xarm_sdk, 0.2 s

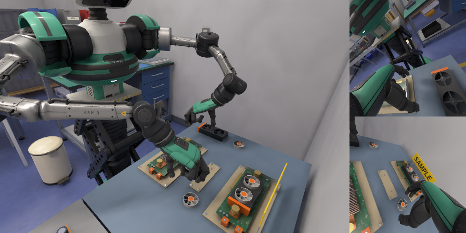R 530 -99 83, -1 -1 -100, 83 55 -1, 56, tips 15 11 124, 24 82 125, 6 82 125, -10 40 66, -22 40 58. L 413 155 85, 0 0 -100, 95 30 0, 81, tips 15 1 125, 24 -94 126, 7 -95 125, -10 -40 66, -21 -39 60. Base. Camera 753 -405 471, -57 67 -47, 76 66 1
right.set_servo_cartesian([530.1, -99.3, 82.9, -179.1, 0.1, 123.6])
right.set_gripper_position(496)
right.move_thumb(14.8, 11.4, 124.0)
right.move_index(24.3, 82.3, 125.1)
right.move_middle(6.3, 82.4, 124.8)
right.move_ring(-9.6, 40.0, 65.8)
right.move_little(-22.0, 40.1, 58.4)
left.set_servo_cartesian([412.9, 155.2, 85.2, -179.7, -0.1, 107.7])
left.set_gripper_position(717)
left.move_thumb(15.1, 1.5, 124.7)
left.move_index(23.7, -94.2, 125.8)
left.move_middle(6.5, -94.9, 125.4)
left.move_ring(-9.6, -40.4, 66.2)
left.move_little(-21.0, -39.5, 59.6)
base.move(0.0, 0.0, 0.0)

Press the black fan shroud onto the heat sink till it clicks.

right.set_servo_cartesian([552.6, -103.3, 72.4, -180.2, 0.0, 133.3])
right.set_gripper_position(498)
right.move_thumb(14.5, 11.3, 123.9)
right.move_index(24.3, 82.5, 125.2)
right.move_middle(6.4, 82.5, 124.7)
right.move_ring(-9.6, 40.0, 65.7)
right.move_little(-21.4, 39.6, 59.0)
left.set_servo_cartesian([414.9, 178.1, 85.6, -179.6, -0.1, 124.7])
left.move_thumb(15.1, 1.4, 124.8)
left.move_index(23.6, -94.4, 125.8)
left.move_middle(6.5, -94.8, 125.3)
left.move_ring(-9.7, -40.3, 65.5)
left.move_little(-21.6, -39.4, 59.8)
base.move(0.0, -0.1, 0.0)
